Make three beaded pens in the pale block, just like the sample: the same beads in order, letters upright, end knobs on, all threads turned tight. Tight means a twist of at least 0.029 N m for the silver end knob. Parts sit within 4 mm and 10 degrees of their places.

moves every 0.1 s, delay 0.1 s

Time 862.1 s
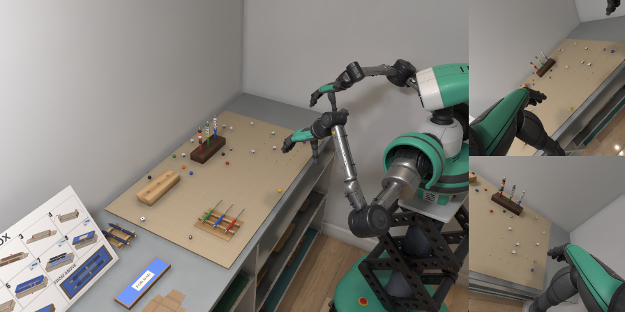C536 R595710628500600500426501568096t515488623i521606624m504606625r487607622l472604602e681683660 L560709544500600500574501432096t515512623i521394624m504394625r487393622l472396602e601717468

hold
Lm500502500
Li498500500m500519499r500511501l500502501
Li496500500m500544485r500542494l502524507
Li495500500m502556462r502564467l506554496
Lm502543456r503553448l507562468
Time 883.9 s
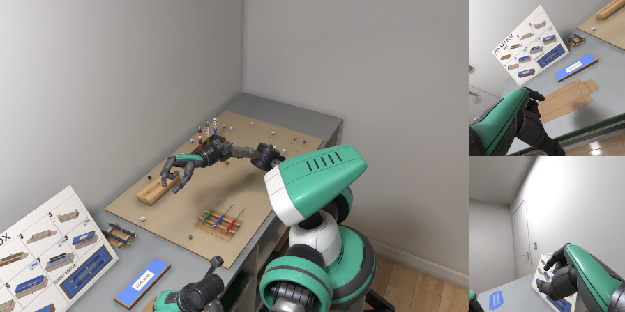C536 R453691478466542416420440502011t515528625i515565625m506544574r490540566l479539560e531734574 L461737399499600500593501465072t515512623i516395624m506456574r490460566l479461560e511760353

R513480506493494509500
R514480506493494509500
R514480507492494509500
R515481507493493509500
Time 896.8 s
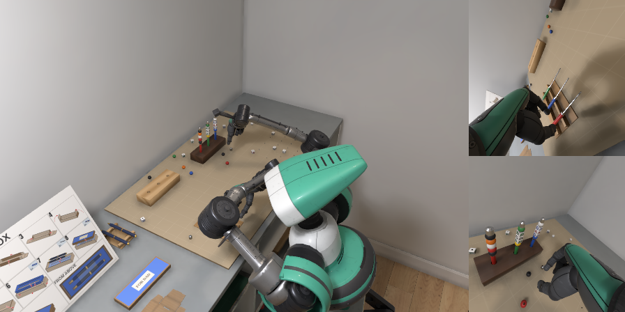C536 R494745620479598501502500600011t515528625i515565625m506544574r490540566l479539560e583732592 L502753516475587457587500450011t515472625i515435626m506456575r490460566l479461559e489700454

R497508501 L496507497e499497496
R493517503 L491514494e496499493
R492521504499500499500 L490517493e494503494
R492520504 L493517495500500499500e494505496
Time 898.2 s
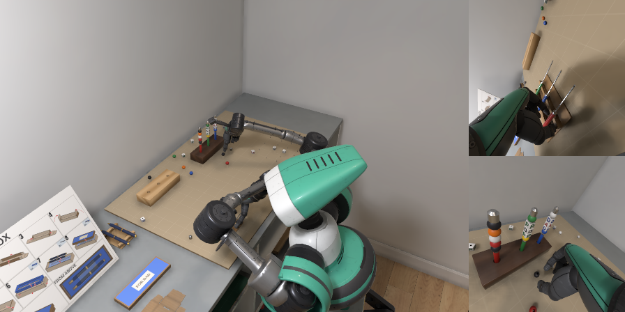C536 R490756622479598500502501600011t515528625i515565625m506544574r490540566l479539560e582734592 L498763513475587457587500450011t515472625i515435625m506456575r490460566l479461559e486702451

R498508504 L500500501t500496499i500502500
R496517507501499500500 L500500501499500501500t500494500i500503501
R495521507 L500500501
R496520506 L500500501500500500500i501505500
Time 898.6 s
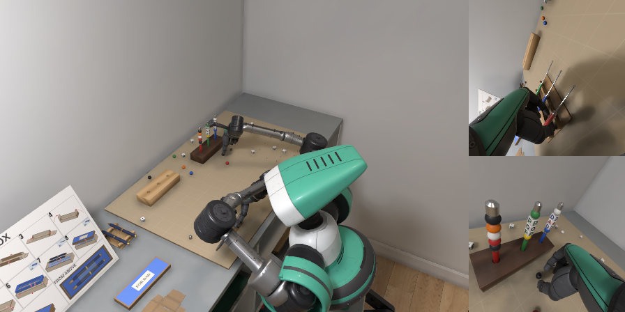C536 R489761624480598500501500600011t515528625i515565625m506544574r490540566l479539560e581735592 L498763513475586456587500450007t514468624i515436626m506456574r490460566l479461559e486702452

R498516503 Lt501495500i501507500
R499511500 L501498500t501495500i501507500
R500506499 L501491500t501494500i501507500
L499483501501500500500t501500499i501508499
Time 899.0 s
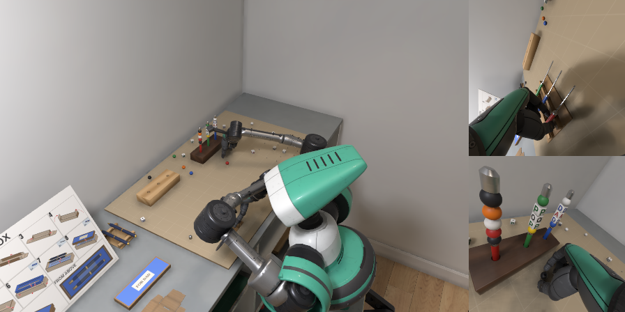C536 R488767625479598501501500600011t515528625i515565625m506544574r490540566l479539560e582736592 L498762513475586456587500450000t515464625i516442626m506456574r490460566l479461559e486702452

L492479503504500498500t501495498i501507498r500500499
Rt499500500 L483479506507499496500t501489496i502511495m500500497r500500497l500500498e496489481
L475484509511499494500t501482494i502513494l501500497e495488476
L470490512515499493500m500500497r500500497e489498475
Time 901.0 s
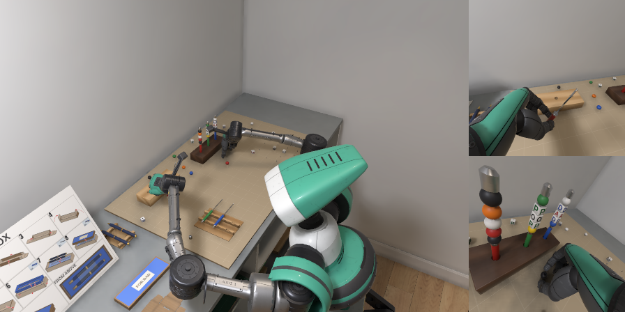C536 R488767625479598500501500600011t515528624i515565625m506544574r490540566l479539560e582736592 L438744541521582553592502460000t515463624i517444626m506455563r490458556l478458551e468725423

L468498514517498493500e499517509
L470499514516498493500e500518513
L473501513514499494500e502518514
L478501511512499495500e502515514
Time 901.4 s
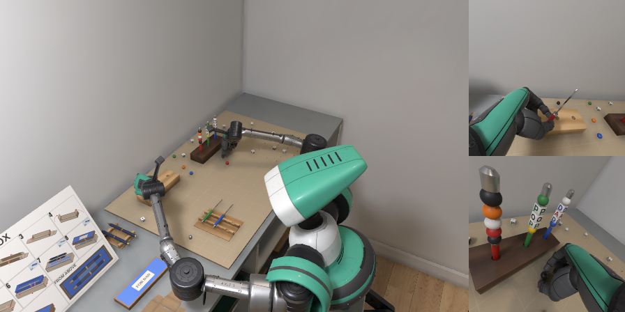C536 R488767625479598500501500600011t515528624i515565625m506544574r490540566l479539560e582736592 L424743547528564571593501463000t515463624i517444626m506455563r489458556l478458551e468733427

L483502509510499496500e502511512
L488502506507499497500t504486495m500500499r500499500e502508509
Rt498499501 L494501504t504488496i501512496
Lt503492497i500508497
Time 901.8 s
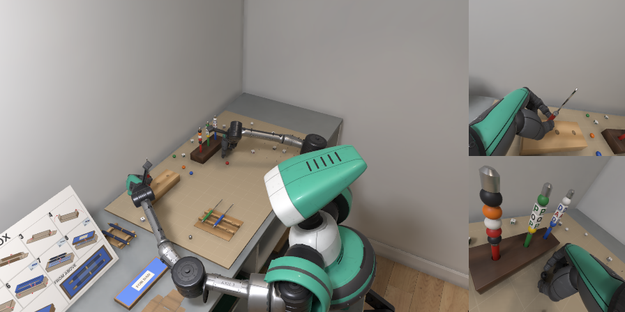C536 R488767625479598500501500600011t515528624i515565625m506544574r490540566l479539560e582736592 L416743551532551580593500463000t515463624i517444626m506455563r490457556l478458551e468738433

L500499501501499500500t502493498i500507498m500500501
Lm500500502r500500501l501501501
L500500500i501507498r500501501
hold
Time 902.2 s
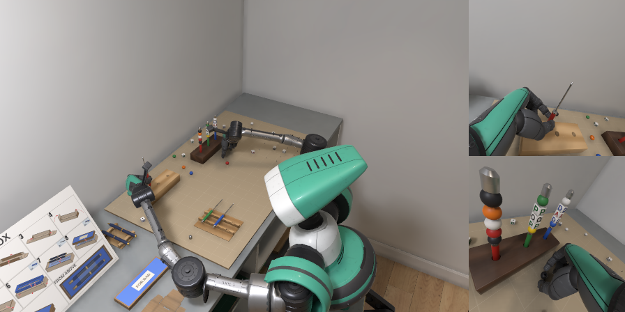C536 R488767625479598500501500600010t515529625i515565625m506544574r490540566l479539560e582736592 L416743551531550581593500464000t516463624i516443626m506455564r490457557l478459552e469738433

hold
Rt499498500 L499502498501500502500
L499505496501500505500
L498508495502500506500
L499509496502500505500
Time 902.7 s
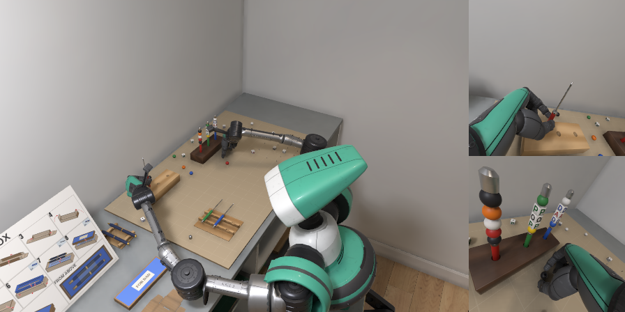C536 R488767625479598500501500600011t515528625i515565625m506544574r490540566l479539560e582736592 L416744550529550582593504464000t516463624i516443626m506455564r490458557l478459552e468739431

L499511497501500503500
L500512499
L501513500
L501513501
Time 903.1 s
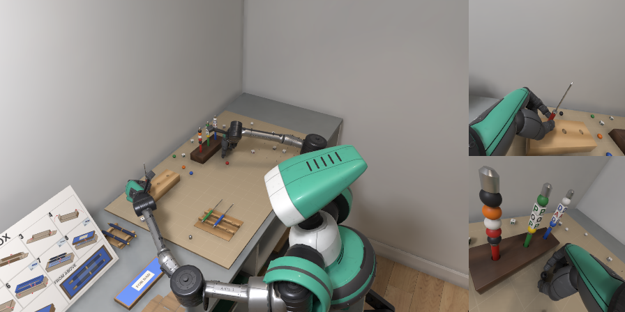C536 R488767625479598500501500600011t515528624i515565625m506544574r490540566l479539560e582736592 L415748549527550582593509464000t516463624i516443626m506455564r490458557l479459552e468743428

L500512501
L500511500t500493498i501508497m500501501r500500501l500500501
L500506500
hold
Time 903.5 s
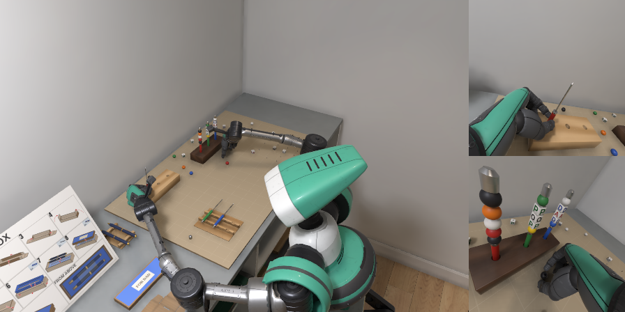C536 R488767625479598500501500600011t515528624i515565625m506544574r490540566l479539560e582736592 L415754549527550582593509464000t516463624i516443626m506455565r490458557l478459552e468745428

hold
R501501501500500500500t499502500i500499500 Lt501495498i501506498
Rt500505500i500496500 Lt500498500i500502500
R500500502 Lt500501500i500499500
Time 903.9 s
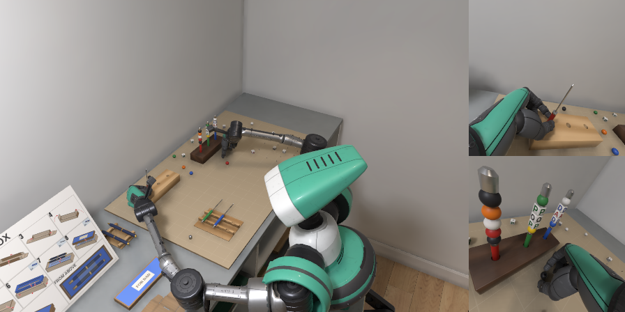C536 R488767625479598500501500600011t515528625i515564625m506544574r490540566l479539560e582736592 L415755549527550582593509464000t515464624i516443626m506456565r490458558l478459553e468746428

Rt500507499i500496500 L500499499t500501500i500499500
Rt500507499i501496500 L498497494t500502500i500498500
R501499500i501496500 L495492487t500502500i499497500
R500491499t500501500i500498500 L494486481t500505500i499494500m500500501r500500501l500500501
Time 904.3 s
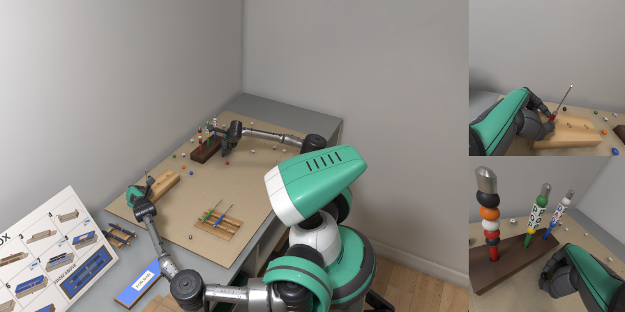C536 R488767626479598500501500600004t515533625i516560625m506544574r490540566l479539560e582736592 L414754547527550582593509464002t515466625i516442626m506456565r490458558l478459553e468746427

R499483497t500503499i500496499m500500499l500500499 L496481476t500506500i499493500m500502503r500501504l500500502
R495480487500498500500t501506498i501493497m500500497r500500497l501500497 L503480470m500502504r500501505l500500503e498492469
R489480476500496500500t501507498 L511482464m500502504r500501505l501502504e499492461
R484480466500495500500t500508498i501493498m500500497r500500497 L516485462m500500502r500501503e502495457
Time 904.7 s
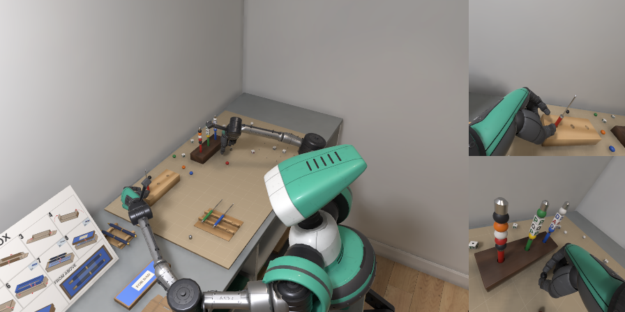C536 R486760622479598500499500600003t515534624i516559625m506544573r490540564l479539558e580735592 L414746536526550583593509465010t515471625i515435626m507458569r490459562l478459555e467743418

R482482460500494500500m500500497r500500497l501500497 L518487464m500500502r500500502l501501503e505497459
R481483457500493500500m500500497r500500497 L517490469i500500499m500500502r500500502e506498465
R480482457500493500500t501507498m500500497 L515491474m500500502l500500502e506497472
R480482457500493500500m500500497r500501497l500501498e476491496 L512494480m500499502
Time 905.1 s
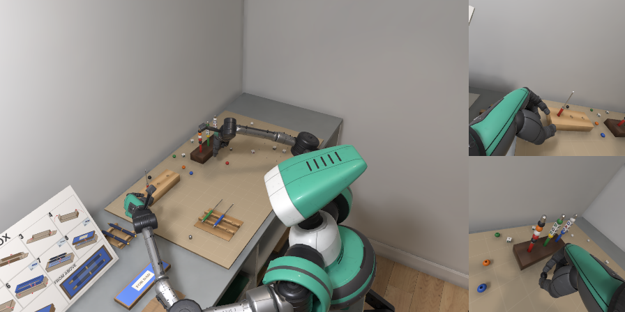C536 R478752604479598498490500599002t515534624i516559625m506544569r490540561l479539555e573734592 L421741521526550583593510465011t515472625i515434626m507458571r490459565l479461559e469741400

R479481458500492500500 L509495485
R477482459499492500500m500500497 L505497492
R474482460499493500500 Lm499499501
R470482463500493500500r499501499l500501499 Lm499499501
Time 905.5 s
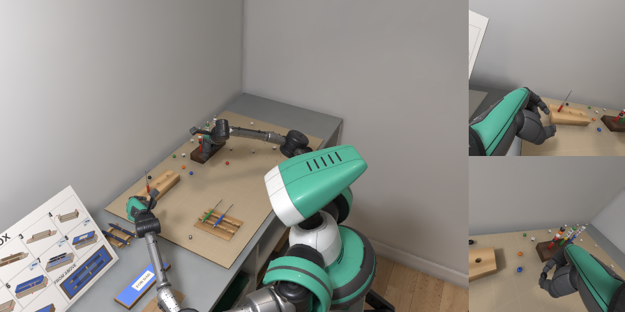C536 R468744586479598496479500598002t515534624i516559625m506544566r491540559l479540553e561730590 L424739516526550583593509465011t515472625i515434625m507457573r490459566l478461560e471741393

R466481466500492500500
R463481470500492500500e464485480 Li500501500
R461482473500493500500e465484477 Lm500500501
R460483474500493501500e467486475
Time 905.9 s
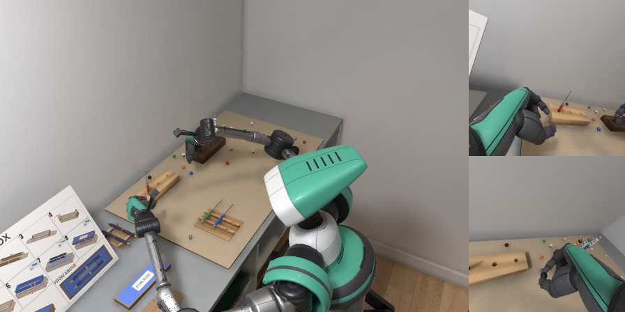C536 R453736572481598493468500595002t515534624i516559625m507544565r490541558l479541552e544725582 L424739516527550582593509465012t515472625i515434625m506457574r490459566l478461560e470741393

R459483475500493501500
R460483477500493501500
R462484477500493501500
R466486480501494501500
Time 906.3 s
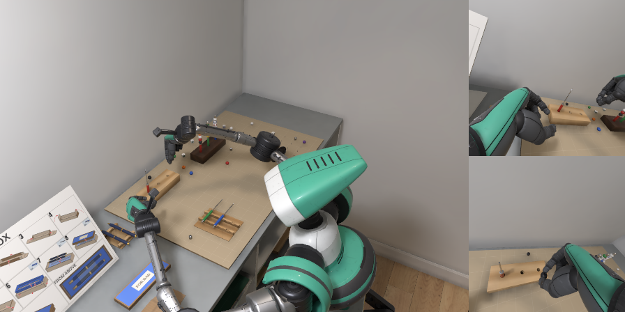C536 R435729561482598491458501591002t515534624i516559625m507544565r490541558l479541552e530719570 L424739516527550582593509465011t515472625i515434625m506457574r490459566l478461560e470740393

R472488483501495501500
R479491488500497501500
R484492492500498501500
R492496497
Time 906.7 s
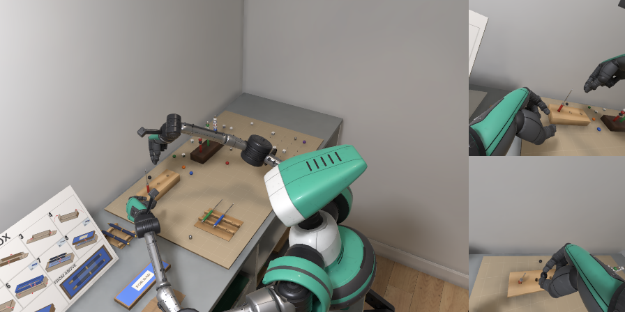C536 R424724554483598490452501588002t515534624i516559625m507544565r490541558l479541552e521714556 L424739516527550582593509464011t515472625i515434625m506457574r490459566l478461560e470740393

R498498499
R500500501500500501500
hold
hold
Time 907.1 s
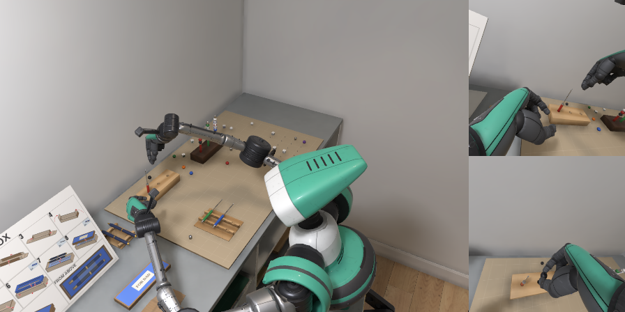C536 R422724553482598490451500587002t515534624i516559625m507544565r490541558l479541552e519713553 L424739516527550582593509464011t515472625i515434625m506457574r490459566l478461560e470740393

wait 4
L501499499
hold
hold
hold
R497501495503500502500
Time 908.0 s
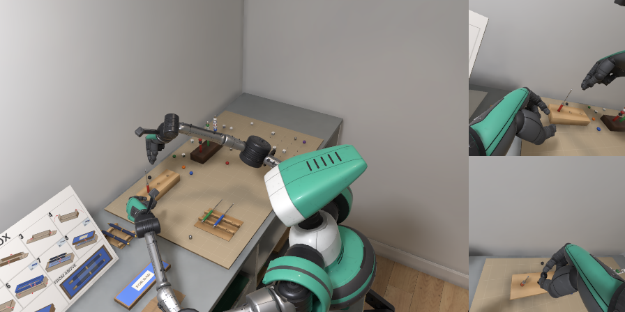C536 R422724553482598490451500587002t515534624i516559625m507544565r490541558l479541552e519713553 L424739515527550582593509464011t515472625i515434625m506457574r490459566l478461560e471740393

R493503490506500504500
R491505487507499505500
R491505488507499505500 L500500500
R493507491505500504500
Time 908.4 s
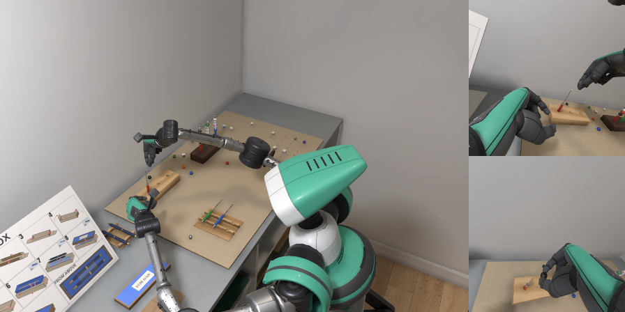C536 R420725550477597496451492587002t515534624i516559625m507544565r490541558l479541552e519715553 L424739515527550582593509464011t515472625i515434625m506457574r490459566l478461560e471740393

R496509494503500503500
R498510498e501503504
R499510501
R500515502
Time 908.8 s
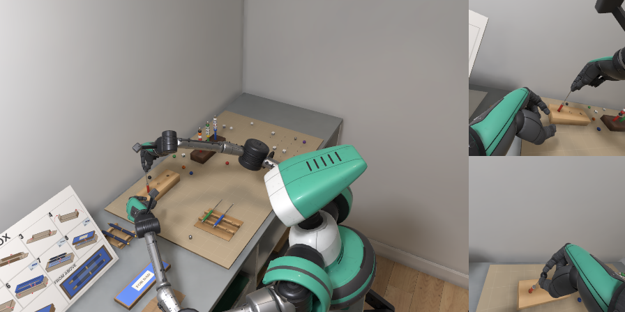C536 R417729548473596502452485586002t515534624i516559625m507544565r490541558l479541552e518717553 L424739516527550582593509464011t515472625i515434625m506457574r490459566l478461560e470741393

R500522502
R500528503
R500529503
R500525502
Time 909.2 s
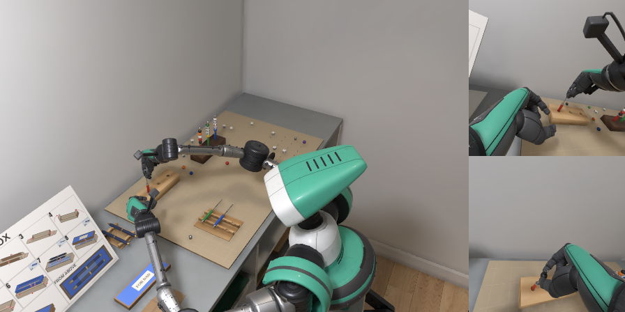C536 R417738549473596501452485586002t515534624i516559625m507544565r490541558l479541552e519721557 L424739516527550582593509464011t515472625i515434625m506457574r490459566l478461560e470741393

R499518501
R500509501t502507498r500501499
hold
hold
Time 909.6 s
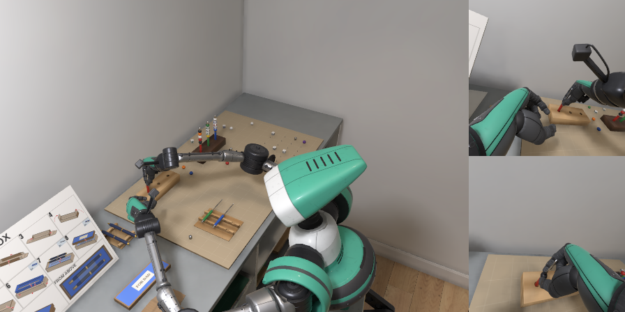C536 R417746549473596501451485586002t515534624i516559625m507544565r490541558l479541552e519726559 L424739516527550582593509464011t515472625i515434625m506457574r490459566l478461560e470741393

hold
hold
Rt500503499i500496499
Rt499500500i500499500
Rt500499500i500501500
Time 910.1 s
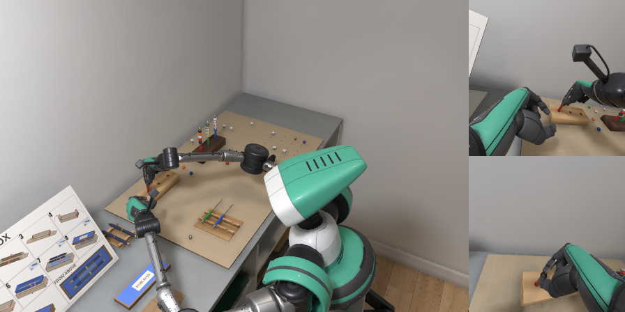C536 R417746550473596501452485586003t516534624i516559625m507544565r490542557l479541552e519726559 L424739516527550582593509464011t515472625i515434625m506457574r490459566l478461560e470741393

R501498500t500499500i500502500
R506493503t501498500i500503500e504494505
R512487507t500497500i499503500
R520484512500499500500t500496500i499504500m500500501r500500501l500500501
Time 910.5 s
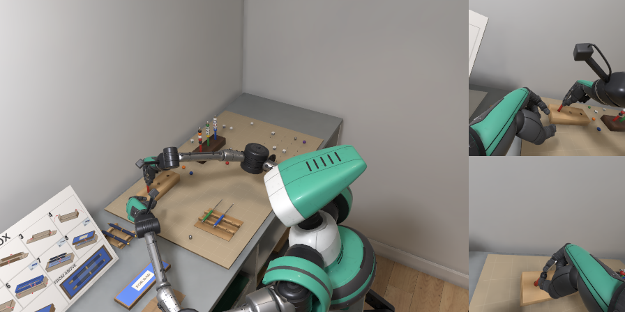C536 R418745550473596501452485586005t516532625i516561626m507544565r490542557l479541552e520725560 L424739516527550582593509464011t515472625i515434625m506457574r490459566l478461560e470741393

R527486517500496500500m500500502r500499504l500499504
R530493522500491499500
R531502526500485497500t499499500m500498505l500499502
R531507527499482497500r500500502l500500502e540511535
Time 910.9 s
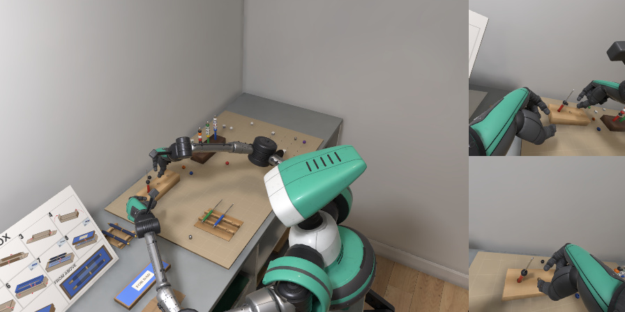C536 R428740557473596500446485583011t516528625i515565626m507544567r490541560l478540555e529725571 L424739515527550583593509464011t515472625i515434625m506457574r490459566l478461560e470741393

R531508527499482498500m500498504r500500502e544510532
R532507527499482498500m500500502
R531508527499482497500m500500502r500500502l501500502
R530507527499482497500m500501502r500500502
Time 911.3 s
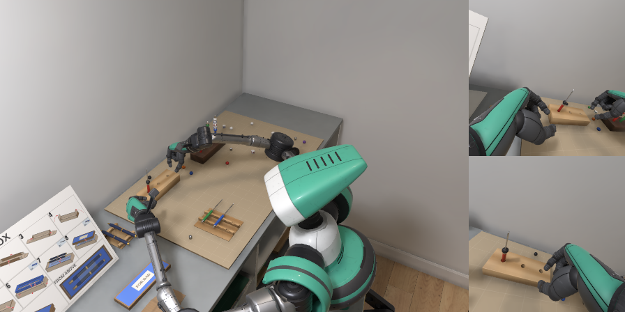C536 R442743568477597493425487565010t515528625i515566626m507542571r490541563l478540557e547729584 L424739516527550583593509464011t515472625i515434625m506457574r490459566l478461560e471741393

R530507527499482498500r500500502
R531507527499482498500l500500501
R531507527500482497500m499501501r500499501l500499501
R531507526500481497500r500499501
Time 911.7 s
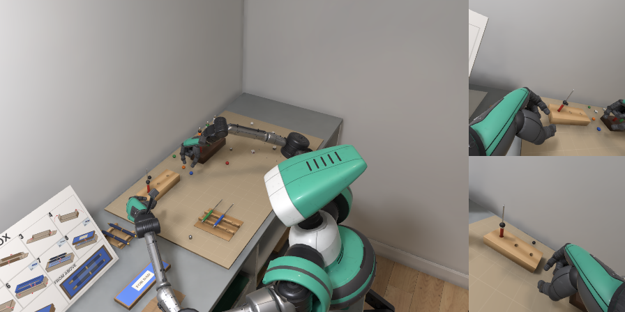C536 R454746578482598487412490546011t515528625i515566626m507542573r490541565l479540559e564733591 L424739516527550582593509464011t515472625i515434625m506457574r490459566l478461560e471741393

R530508526499481498500m500501501
R530508527499482498500m500501501
R530507527499482498500
R530507526499482497500
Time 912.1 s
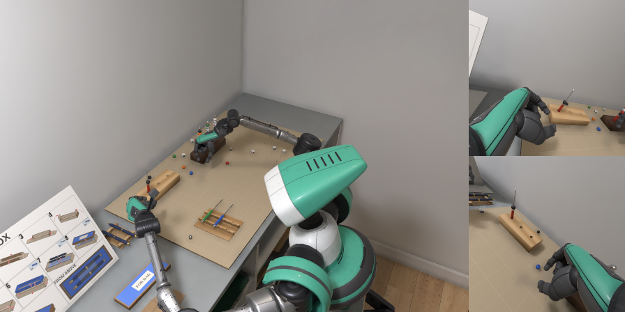C536 R469750591491598482402494517011t515528625i515566626m506543574r490540566l478539560e576735592 L424739516527550582593509464011t515472625i515434625m506457574r490459566l478461560e471741393

R530507526500482497500
R530507525500482498500e509498500
R529507524500483498500
R525506522500485498500
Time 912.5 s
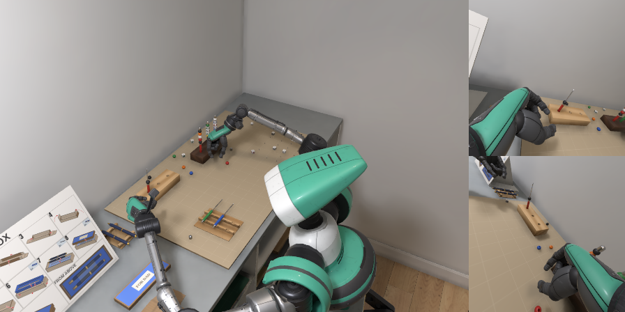C536 R482753602499598480401497490012t515528625i515566626m506544574r490540566l478539560e582736592 L424739516527550582593509464011t515472625i515434625m506457574r490459566l478461560e471740393

R521506518499487498500
R516504514500490498500
R511503510500493498500
R506501504
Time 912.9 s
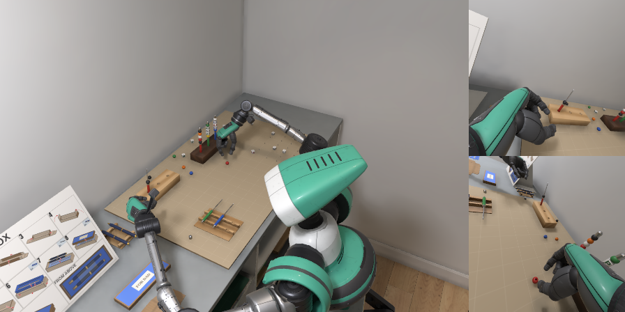C536 R492756611505598480404499471012t515528625i515566626m506544574r490540566l478539560e581736592 L424739516527550582593509464011t515472625i515434625m506457574r490459566l478461560e471740393

R502500501500499499500
R501499500
hold
hold
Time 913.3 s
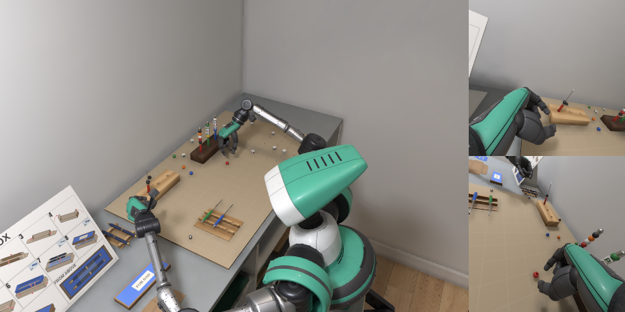C536 R494756612507598480405500467012t515528625i515566626m506544574r490540566l478539560e580736592 L424739516527550582593509464011t515472625i515434625m506457574r490459566l478461560e471740393

hold
R498508496
R495516492
R496520492
R497519494
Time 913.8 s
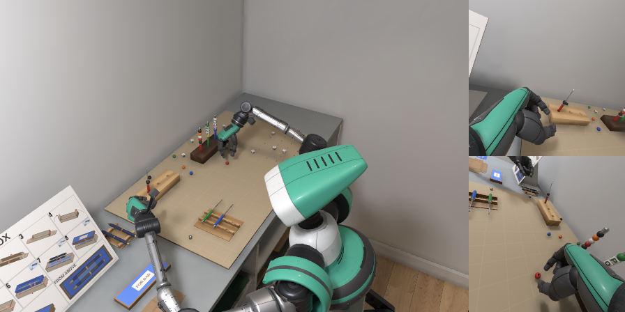C536 R493759610507598480405500467012t515528625i515566626m506544574r490540566l478539560e581737592 L424739516527550582593509464011t515472625i515434625m506457574r490459566l478461560e471740393

R499516497
R500512499
hold
R501501499
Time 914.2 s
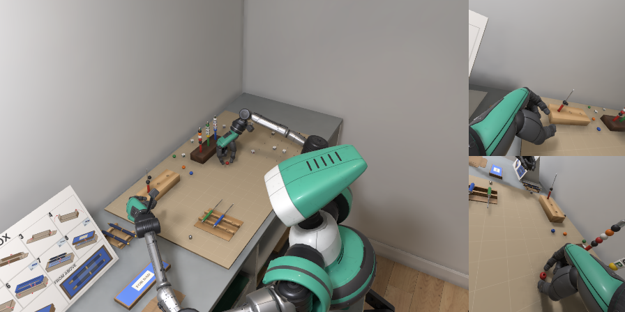C536 R492767609507598480405500468012t515528625i515566626m506544574r490540566l478539560e583738592 L424739516527550582593509464011t515472625i515434625m506457574r490459566l478461560e471740393

hold
R500501500t501500500
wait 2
Rt501503500i501496500
R500500500t501505500i501494500
Ri501494500
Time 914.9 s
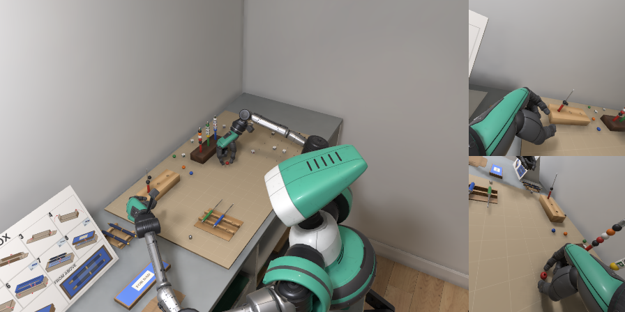C536 R492767609507598480405500468011t514528624i515565626m506544574r490540566l478539560e583738592 L424739516527550582593509464011t515472625i515434625m506457574r490459566l478461560e471740393

Rt500506500i500494500
Rt500506500i500494500
R500499499t500507500i500494500
R499492499t501505499i501496499
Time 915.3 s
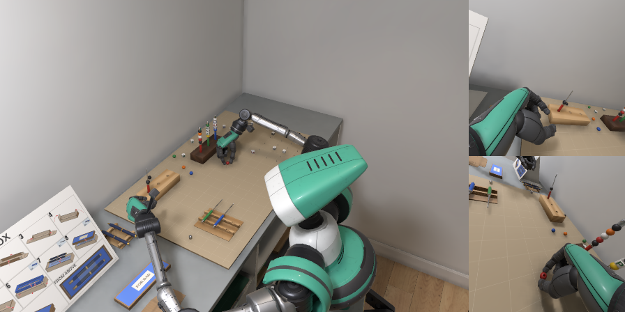C536 R492766609507598480405500468005t515531625i516559626m506544574r490540566l478539560e583738592 L424739516527550582593509464011t515472625i515434625m506457574r490459566l478461560e471740393

R497483498500501500500t501508497i501492496m500500498r500500498l501501498
R490479492500504501500t501508497i502490496m500500497r500500497
R480479485500507501500t501511497i502489497m500500497l501500497
R471480478500510500500m500500497r500500497l500500497e485494500
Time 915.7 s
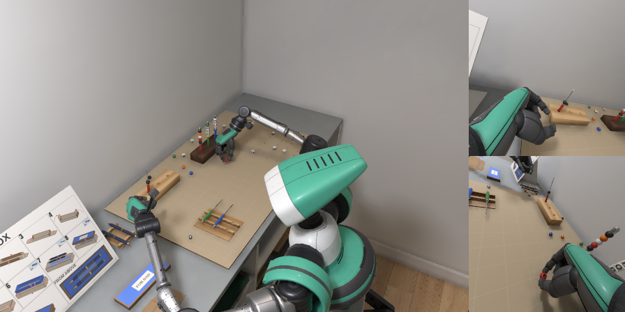C536 R490761607506598480405500470003t515532625i516557625m506544573r490540564l479539558e582737592 L424739516527550582593509464011t515472625i515434625m506457574r490459566l478461560e471740393

R465480475500512500500m500500497r500500497
R463480473500513500500
R462480472500514500500t502511497m500500497r500500497l501501498
R462479472501514501500
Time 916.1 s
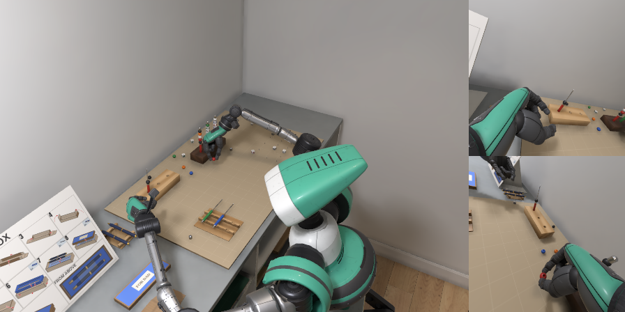C536 R475752597503598479401500487003t514533625i516557626m506544569r490540561l479539555e573735592 L424739516527550582593509464011t515472625i515434625m506457574r490459566l478461560e471740393

R462480471501513501500m500500497r500501498l500501498
R462480471500513500500e469487492
R462480472500514500500m500500497r500501499l500501499
R463479472500514501500
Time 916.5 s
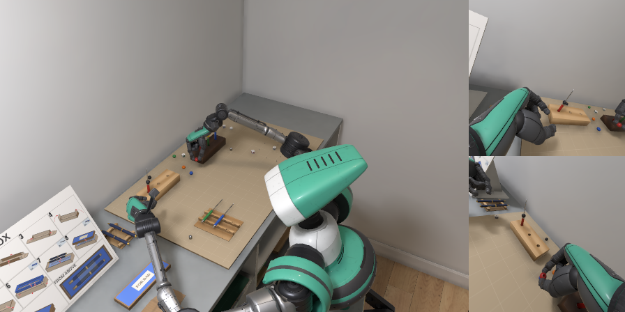C536 R458744584499598479400500507003t514533625i516557626m506544566r490541559l478541553e560731590 L424739516527550582593509464011t515472625i515434625m506457574r490459566l478461560e470741393

R463479472500513501500
R463480472500513501500t503511497r499501499
R462480472500514501500
R463480472501514500500
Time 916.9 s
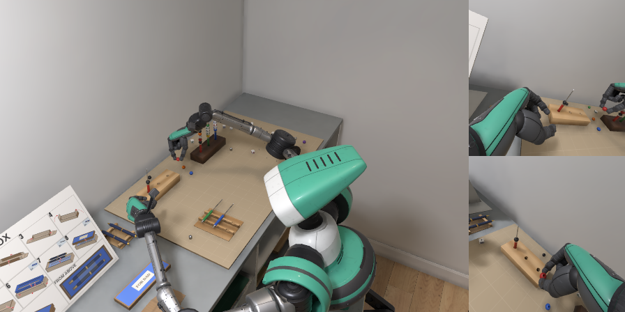C536 R442735572494598480404500527003t514533625i516557626m506544564r490541558l479541553e544725582 L424739516526550582593509464011t515472625i515434625m506457574r490459566l478461560e470741393

R465481473501513500500
R469483477500511501500
R474486481500509501500
R481490486501507500500
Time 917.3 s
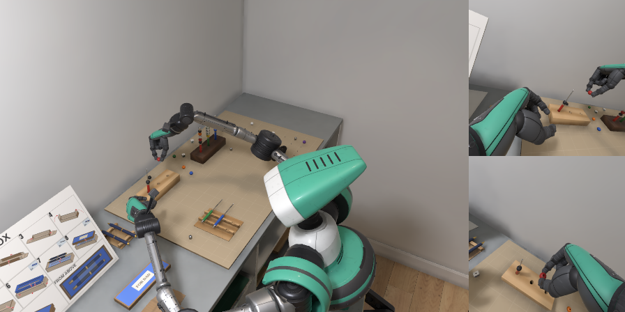C536 R426727561491598481411500545003t515533625i516557626m506544564r490542557l478541552e529717568 L424739515527550583593509465011t515472625i515434625m506457574r490459566l478461560e470741393

R486493490501505500500
R493496495500503501500
R498499498
hold
